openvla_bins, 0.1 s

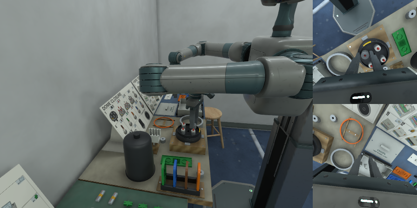R 130 -63 1170, 4 91 41, -12 -41 91, 30. L 208 114 925, 4 91 41, -55 37 -75, 38. Base. Camera 601, -4 -91 -41

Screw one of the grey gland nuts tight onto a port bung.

128 128 128 128 128 128 59 128 128 128 128 129 128 38 128 128 128
